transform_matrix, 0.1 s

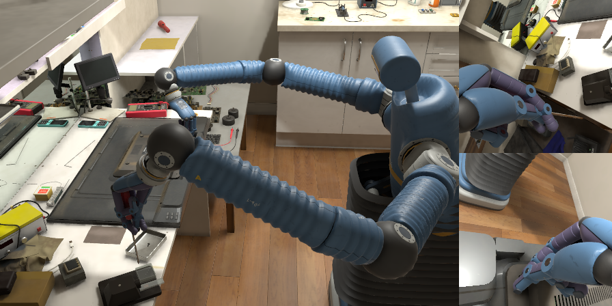R 897 -161 62, 7 -5 -100, -79 61 -8, 0, tips 16 32 144, 15 54 143, 6 34 81, -9 32 70. L 819 701 318, 5 16 -99, -90 43 2, 0, tips 17 -52 142, 24 -36 139, 6 -46 143, -9 -36 58. Camera 533 1428 952, 10 -85 -52, -99 -10 -3
right matrix: -0.614 -0.787 0.065 0.897 -0.789 0.612 -0.051 -0.161 0.000 -0.082 -0.997 0.062; gripper: 0.000; thumb: 0.016 0.032 0.144; index: 0.015 0.054 0.143; middle: 0.006 0.034 0.081; ring: -0.009 0.032 0.070
left matrix: -0.430 -0.901 0.053 0.819 -0.887 0.433 0.160 0.701 -0.167 0.022 -0.986 0.318; gripper: 0.000; thumb: 0.017 -0.052 0.142; index: 0.024 -0.036 0.139; middle: 0.006 -0.046 0.143; ring: -0.009 -0.036 0.058

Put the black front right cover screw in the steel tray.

right matrix: -0.614 -0.786 0.066 0.897 -0.789 0.612 -0.052 -0.162 0.001 -0.084 -0.996 0.060; thumb: 0.015 0.037 0.143; index: 0.015 0.053 0.142
left matrix: -0.430 -0.901 0.053 0.819 -0.887 0.432 0.160 0.701 -0.167 0.022 -0.986 0.318; thumb: 0.018 -0.074 0.134; index: 0.018 -0.027 0.134; middle: 0.004 -0.025 0.130
